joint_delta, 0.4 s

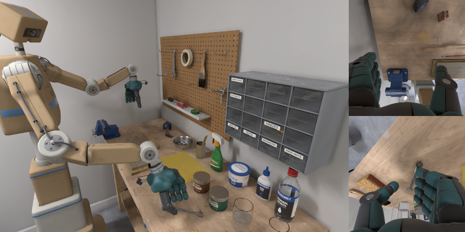R joints 10 48 66 -141 63 117, 498 -674 67, 30 -23 -93, 63 78 1, 45, tips 0 -37 181, 43 34 183, 14 34 183, -14 34 183, -43 34 183. L joints 54 16 63 18 -115 99, 653 242 273, 0 0 -100, 0 -100 0, 156, tips 0 97 180, 43 -93 183, 14 -93 183, -14 -93 183, -43 -93 183. Torso joints 736. Camera 183 -1260 715, 45 82 -35, 87 -49 -2

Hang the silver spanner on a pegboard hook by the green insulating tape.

R503499497499500500501t500499500i500501501m500501501r500501501l500501501 L500500499500500500500
